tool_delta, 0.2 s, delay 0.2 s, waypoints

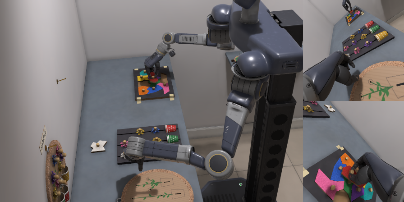R -64 1134 1768, -1 100 0, -94 -1 -34, 3, tips 15 33 124, 16 58 126, 7 45 64, -10 42 58, -22 42 52. L -122 1132 1093, 0 100 0, 20 0 -98, 13, tips 15 -27 124, 15 -67 125, 6 -44 74, -10 -40 66, -21 -39 60. Base. Camera 1992, -4 59 80, 100 6 0

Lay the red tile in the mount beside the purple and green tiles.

R482461504501500511497t501508498i501492498m500500500r500500500l501499501 L499500501500500500499t500500500i500500500m500500500r500500500l500500500 B500500500
